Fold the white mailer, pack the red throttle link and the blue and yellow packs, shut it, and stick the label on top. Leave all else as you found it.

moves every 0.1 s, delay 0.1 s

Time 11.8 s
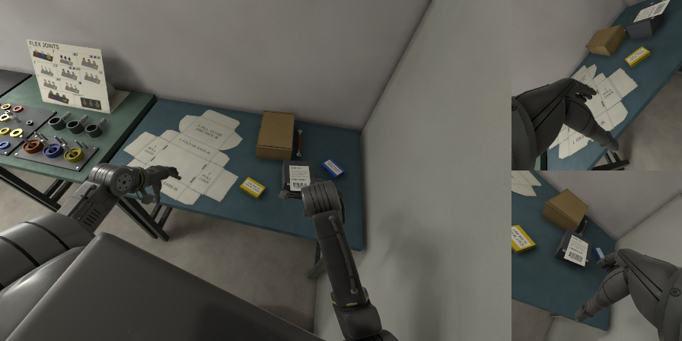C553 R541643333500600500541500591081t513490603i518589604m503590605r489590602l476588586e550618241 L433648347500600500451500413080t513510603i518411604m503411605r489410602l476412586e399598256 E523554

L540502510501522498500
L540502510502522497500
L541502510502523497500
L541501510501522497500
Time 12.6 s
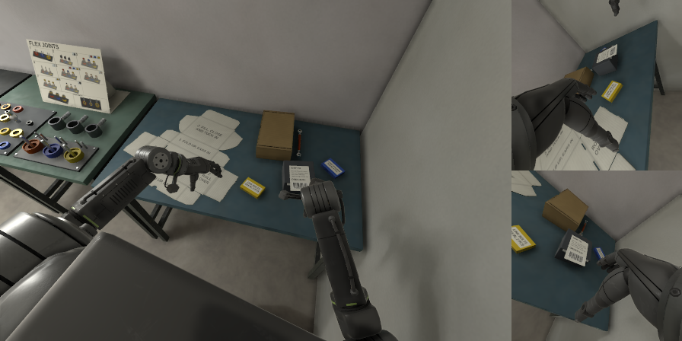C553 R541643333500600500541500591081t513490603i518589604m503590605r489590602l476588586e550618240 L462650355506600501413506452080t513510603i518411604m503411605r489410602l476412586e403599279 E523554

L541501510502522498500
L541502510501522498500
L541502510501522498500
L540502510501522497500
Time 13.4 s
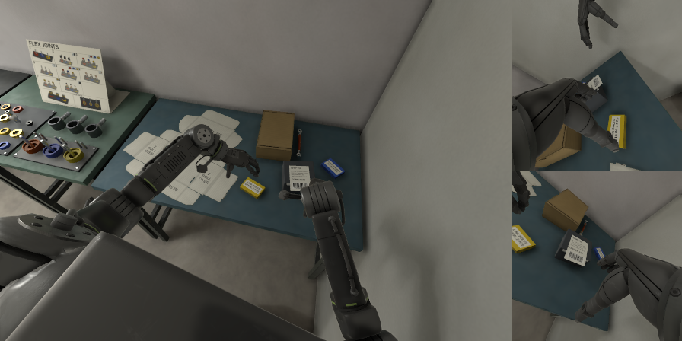C553 R541643333500600500541500591081t513490603i518589604m503590605r489590602l476588586e549618240 L491653363512599498401513506080t513510603i518411604m503411605r489410602l476412586e426603302 E523554

L531501508501517499500e532485531
L517499504e519490518
L506499500500503500500e507496507
hold
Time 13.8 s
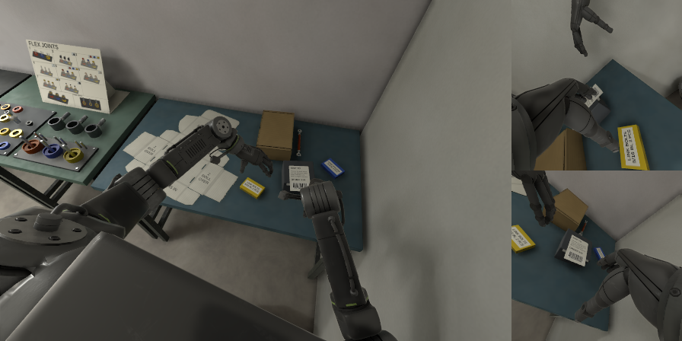C553 R541644333500600500541500591081t513490603i518589604m503590605r489590602l476588586e549618239 L501654365513599496404514524080t513510603i518411604m503411605r489410602l476412586e437599312 E523554

hold
hold
hold
hold
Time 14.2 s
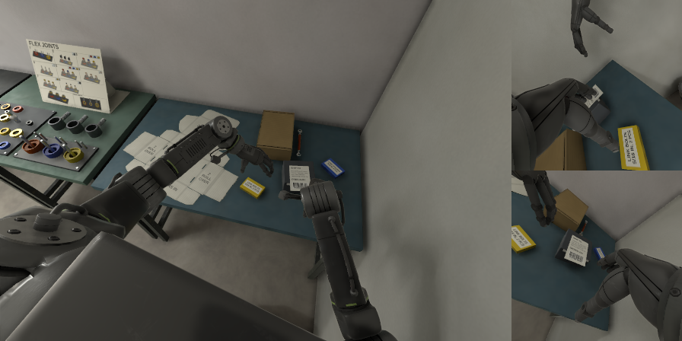C553 R541643333500600500541500591081t513490603i518589604m503590605r489590602l476588586e549618240 L501653365513599496404514524080t513510603i518411604m503411605r489410602l476412586e437598313 E523554

L501499498
hold
hold
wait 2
B500503500
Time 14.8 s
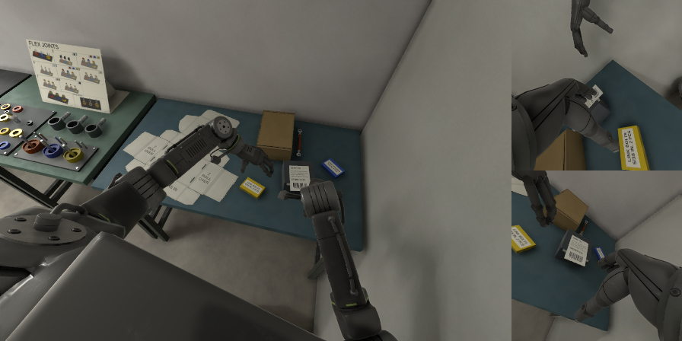C553 R541643333500600500541500591081t513490603i518589604m503590605r489590602l476588586e549618240 L501653365513599496404514524080t513510603i518411604m503411605r489410602l476412586e437598313 E523554

L501498498 B501509499
B502515498
B503521498
B504526498
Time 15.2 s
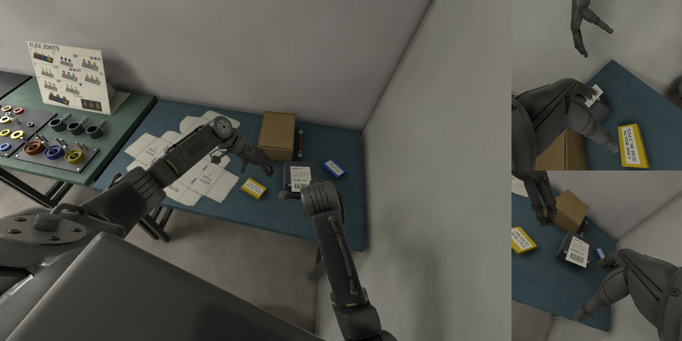C553 R540643333500600500541500591081t513490603i518589604m503590605r489590602l476588586e548618241 L501653365513599496404514524080t513510603i518411604m503411605r489410602l476412586e436599314 E523554

L498500500 B505532497
B506537496
B506541496
B506545495
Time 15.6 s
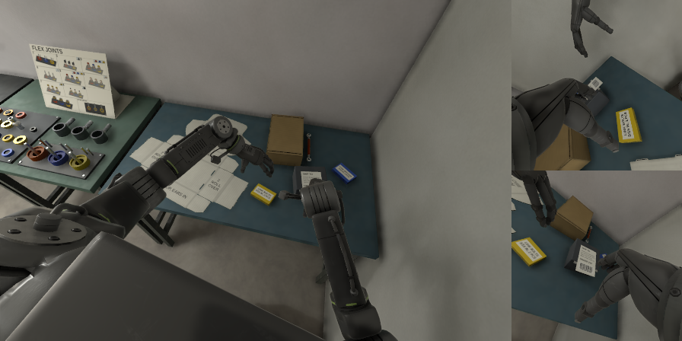C553 R541643333500600500541500591081t513490603i518589604m503590605r489590602l476588586e549618240 L501653365513599496404514524080t513510603i518411604m503411605r489410602l476412586e436598313 E523554

B507550495
B508554495
B508556495
B508559494
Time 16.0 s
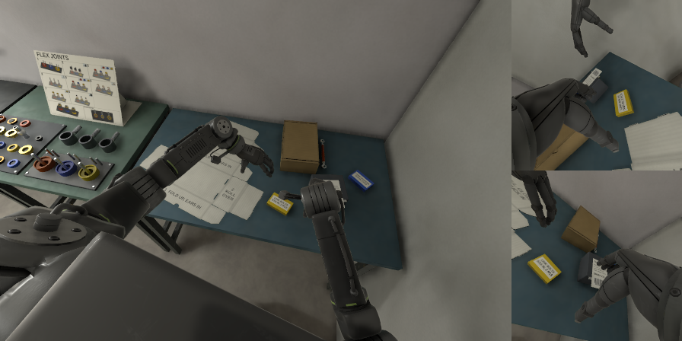C553 R541643333500600500541500591081t513490603i518589604m503590605r489590602l476588586e549618240 L501653365513599496404514524080t513510603i518411604m503411605r489410602l476412586e436599313 E523554

B509561494
B510563493
B510564493
B509564494
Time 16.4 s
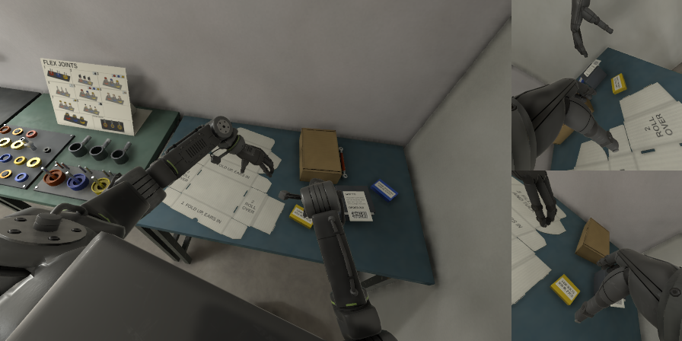C553 R541643333500600500541500591081t513490603i518589604m503590605r489590602l476588586e549618240 L501653365513599496404514524080t513510603i518411604m503411605r489410602l476412586e437598313 E523554

B509564494
B509564494
B509563493
B509561494
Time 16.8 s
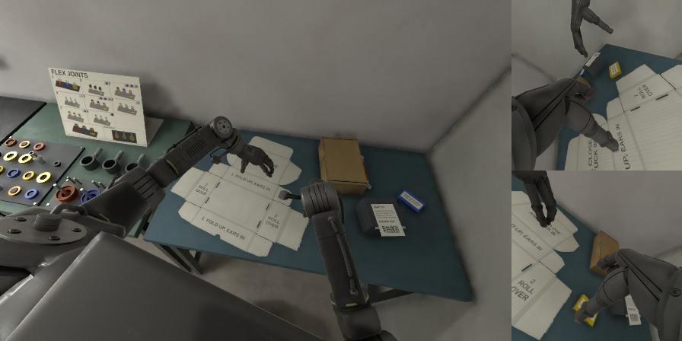C553 R541643333500600500541500591081t513490603i518589604m503590605r489590602l476588586e549618240 L501653365513599496404514524080t513510603i518411604m503411605r489410602l476412586e437599313 E523554

B509559494
B508556494
B508553495
B507549495
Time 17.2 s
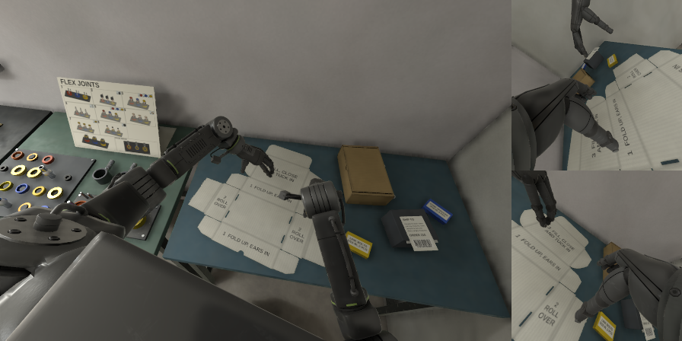C553 R541643333500600500541500591081t513490603i518589604m503590605r489590602l476588586e550618239 L502653365513599496404514524080t513510603i518411604m503411605r489410602l476412586e437598313 E523554

B507545495
B506541496
B505536497
B504531497
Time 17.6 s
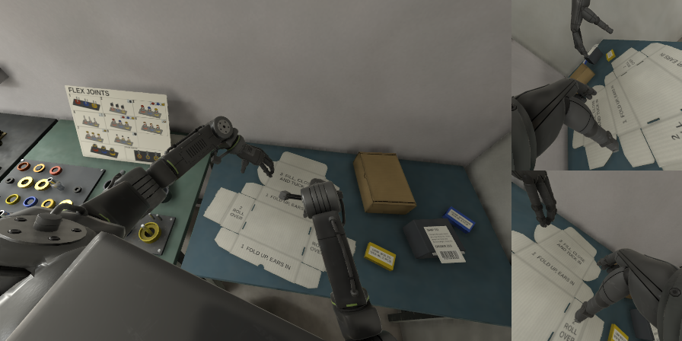C553 R541643333500600500541500591081t513490603i518589604m503590605r489590602l476588586e550618239 L502653365513599496404514524080t513510603i518411604m503411605r489410602l476412586e438599313 E523554

B503525497
B503520498
B502514499
B501508499
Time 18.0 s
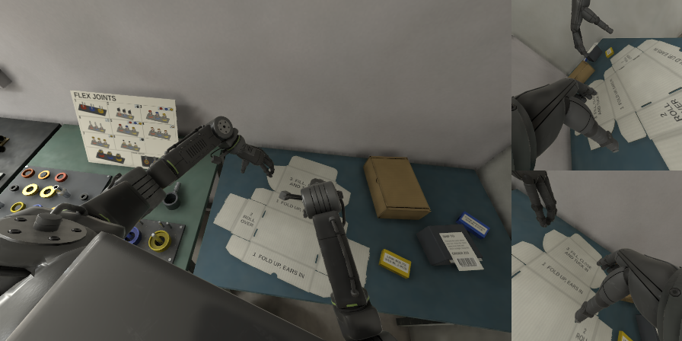C553 R542643332500600500541500591081t513490603i518589604m503590605r489590602l476588586e550618239 L502653365513599496404514524080t513510603i518411604m503411605r489410602l476412586e438599312 E523554

hold
hold
hold
hold
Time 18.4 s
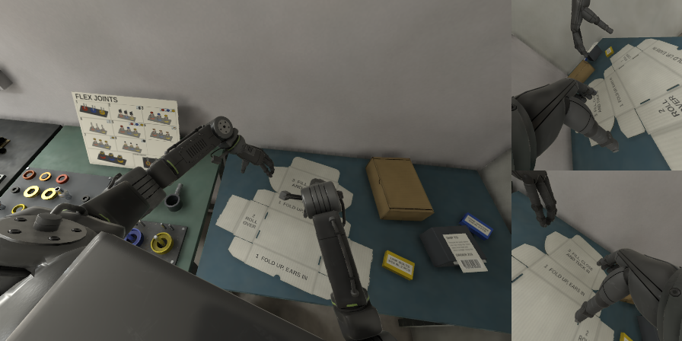C553 R541643332500600500541500591081t513490603i518589604m503590605r489590602l476588586e550618239 L502653365513599496404514524080t513510603i518411604m503411605r489410602l476412586e437599313 E523554

hold
hold
hold
R501499498
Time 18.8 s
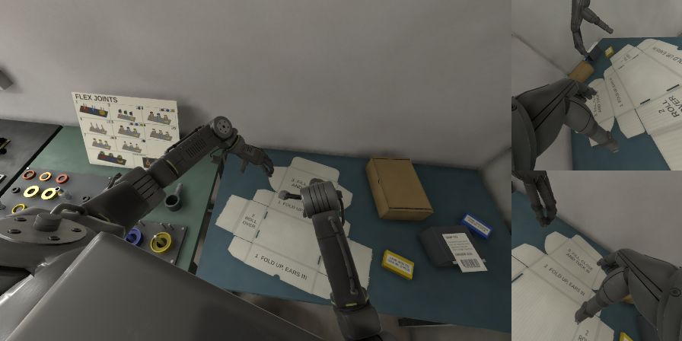C553 R541643333500600500541500591081t513490603i518589604m503590605r489590602l476588586e549618240 L501653365513599496404514524080t513510603i518411604m503411605r489410602l476412586e437598313 E523554

hold
hold
hold
hold
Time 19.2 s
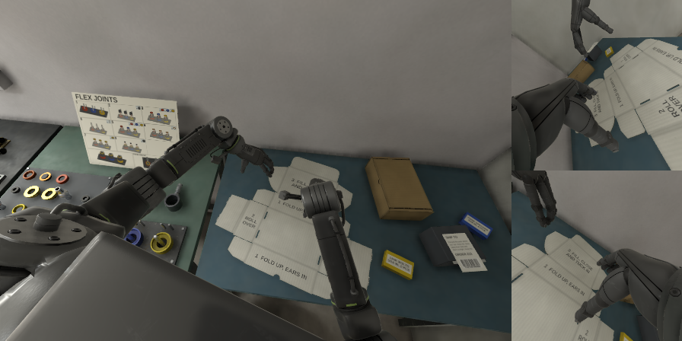C553 R541643333500600500541500591081t513490603i518589604m503590605r489590602l476588586e549618240 L501653365513599496404514524080t513510603i518411604m503411605r489410602l476412586e437599313 E523554

R500502499 L500502499
R501509499e500509501 L501508498e502509501
R501518498e500518501 L501517498e502518501
R501526498e500525500 L501526498e502525501
R500529499e500526500 L500529499e504526501
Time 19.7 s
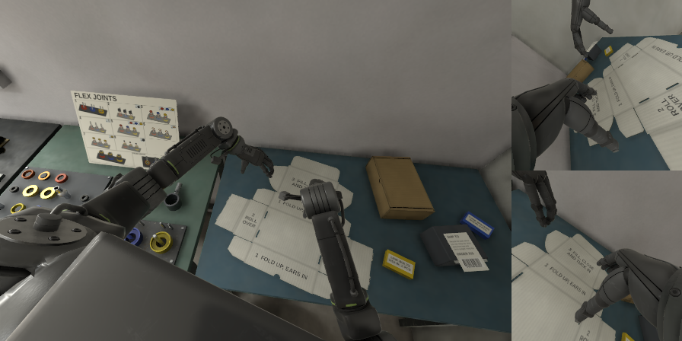C553 R541644333500600500541500591081t513490603i518589604m503590605r489590602l476588586e549618240 L501654365513599496404514524080t513510603i518411604m503411605r489410602l476412586e437599313 E523554

R500528499e500525500 L500528499e503525501
R500525499e501524501 L500525499e502525501
R501523498e501524501 L501523499e501524501
R501523499e500524501 L501522499e501524501
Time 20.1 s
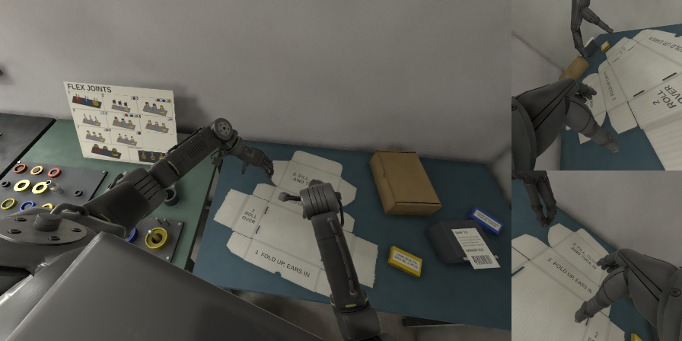C553 R541645333500600500541500591081t513490603i518589604m503590605r489590602l476588586e549618239 L501655365513599496404514524080t513510603i518411604m503411605r489410602l476412586e438599313 E523554

R501519499e500524502 L501519499e499524501
R500512499e500518503 L500512499e498518501
hold
L500500498
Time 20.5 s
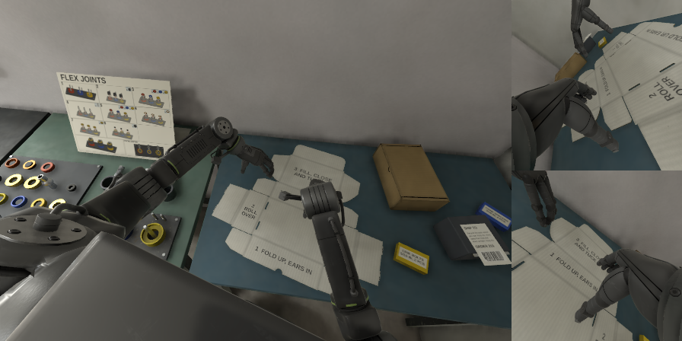C553 R541644333500600500541500591081t513490603i518589604m503590605r489590602l476588586e549618240 L501654365513599496404514524080t513510603i518411604m503411605r489410602l476412586e437598313 E523554

hold
hold
hold
hold
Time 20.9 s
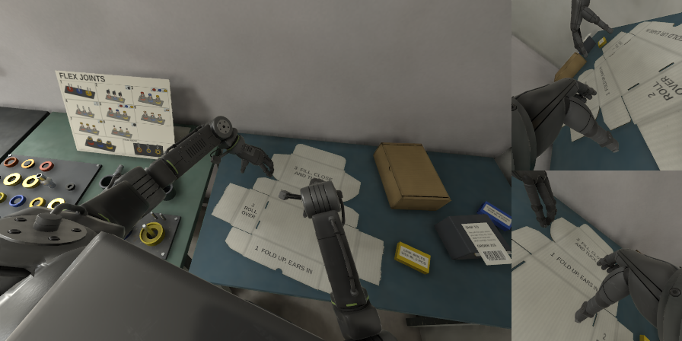C553 R541643333500600500541500591081t513490603i518589604m503590605r489590602l476588586e549618240 L501653365513599496404514524080t513510603i518411604m503411605r489410602l476412586e437598313 E523554

E488501
E462503
E433505
E417506
E422506
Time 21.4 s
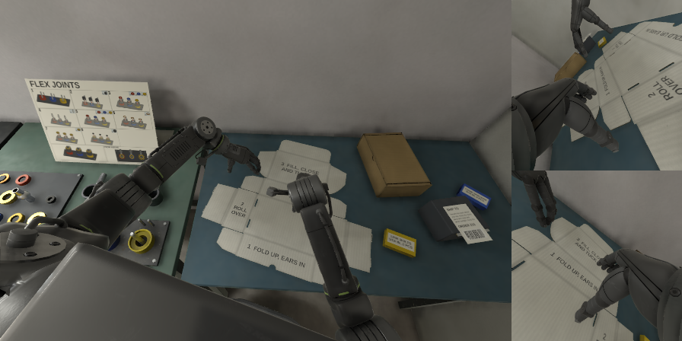C554 R528643337500600500529500596081t513490603i518589604m503590605r489590602l476588586e548618246 L485653364514599498402514512080t513510603i518411604m503411605r489410602l476412586e428598305 E516555

E447504
hold
hold
hold
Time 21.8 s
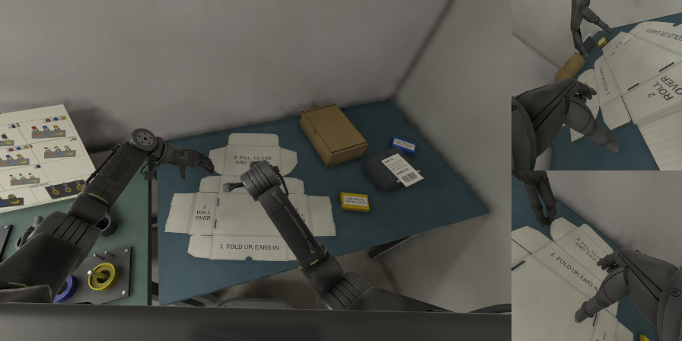C555 R500643342500600500503500600081t513490603i518589604m503590605r489590602l476588586e544618259 L451653356514599502402514485080t513510603i518411604m503411605r489410602l476412586e412598283 E501556

hold
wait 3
Li499500500m500506500r500501500
Li498500500m500528495r500517501l501507503
Li496500500m501546477r501544490l503531505
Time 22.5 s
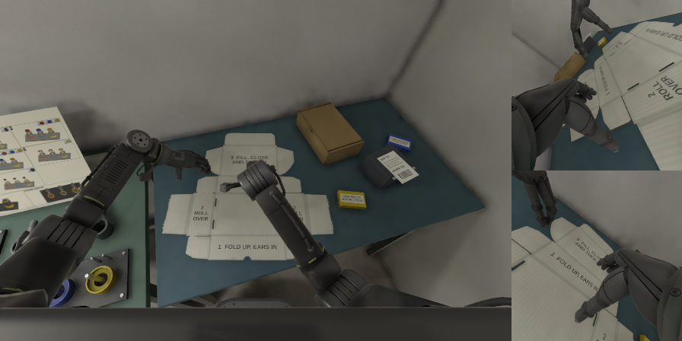C555 R499643342500600500501500600081t513490603i518589604m503590605r489590602l476588586e543618260 L450653356514599502402514484080t513510603i517411604m503415605r489411602l476413586e411598282 E500556

Li496500500m502542464r502552464l506551488
Lm501522468r502535457l505544464
Lm501507481l504520461
Ll500502478
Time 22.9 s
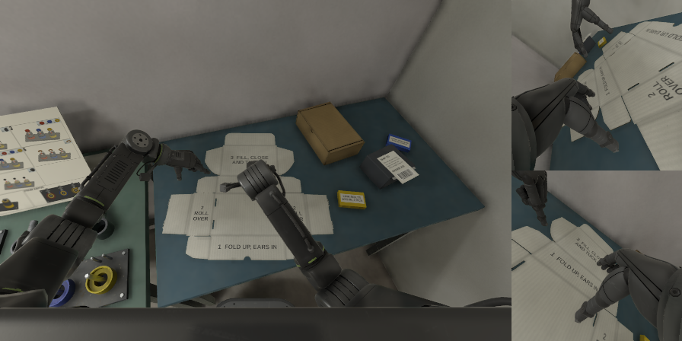C555 R499643342500600500501500600081t513490603i518589604m503590605r489590602l476588586e543618260 L450653356514599502402514484060t513510603i513412604m505463569r491467564l483468564e411598282 E500556

Lm500500496l500499493
Lr500499496l500500498
Ri499500500m500494500r500499500
Ri497500500m500472495r500483501l501493503 Lr500500498
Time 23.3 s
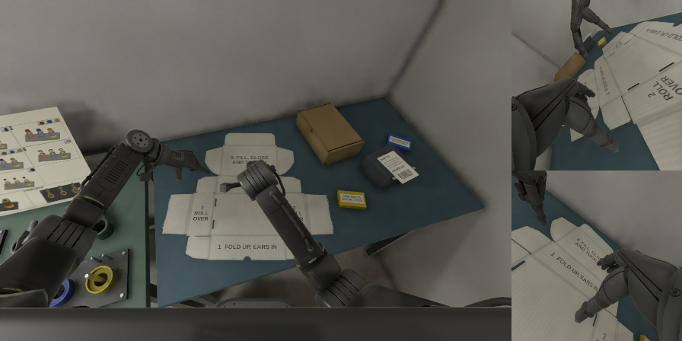C555 R499643342500600500501500600081t513490603i518589604m503589605r489590602l476588586e543618260 L450653356514599502402514484060t513511603i513412604m505463563r492467557l482467551e411598282 E500556

Ri496500500m501453477r501456489l503469505 Lr500500499
Ri496500500m502458464r502448464l506449488
Rm502478468r502466456l505456464
Rm501494482r501490468l504480461
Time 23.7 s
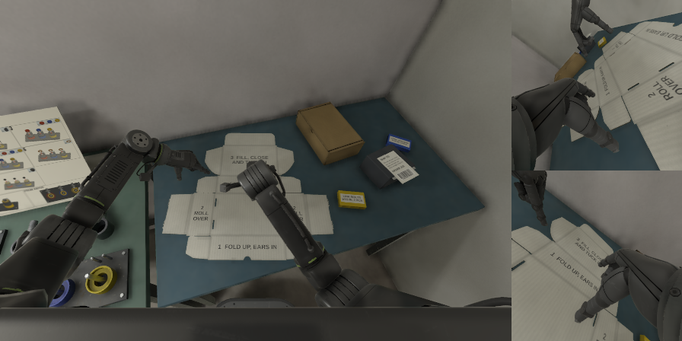C555 R499643342500600500501500600062t513490603i513589604m505539576r491537578l480542583e543618260 L450653356514599502402514484060t513511603i513412604m505463563r492466556l482467550e411598282 E500556

Rm500498494r500499487l500498478
Rm500500495r500500496l500500495
R502500500500499500500t500502501i500493502r500500498l500500498 L502501499t500497501i500503501
R509503502501492501500t500508501i500488495m500500498 L505511501t500492501i500508499
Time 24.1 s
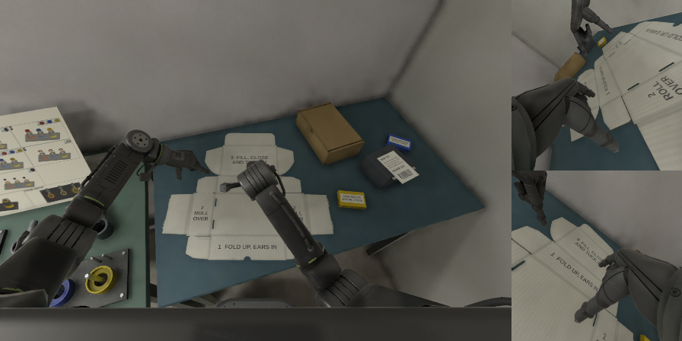C555 R499643342500600500501500600060t513489603i513589604m505537563r491533557l482532552e543618260 L450653356514599502402514484060t513511603i513413604m505463563r492466555l482467550e411598283 E500556

R517507505501485501500t500510498i500485490 L509523502t500493501i500510499
R524509507502481502500t500511494i500488487e541499508 L511531503t500498500i500499500
R526509508502479502500t500508494i500497494e550495513 L510532502t500499500i500497501
R526507508502479502500i500497496e555490517 L506524500
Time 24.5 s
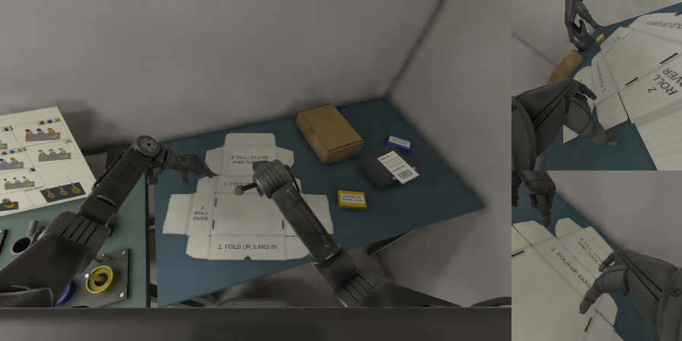C555 R505645344499600501484499599037t513503603i513570594m505536563r491534555l482533550e551618261 L452661357514599502402514484051t513504604i513418605m505463563r492466555l482467550e416599285 E500556

R525506508502478502500t501499491e554486519 L502513499t500498499i500503498
R525505508502478502500t499502488e548484516 L500505499t500496498i500503498
R526505508502478502500t500502493 L500502499t500491500i500508501m500500498r500500499l500500499
R526505508501479502500t500504495 Lt501479499i501518501m500500497r500500498l500500498
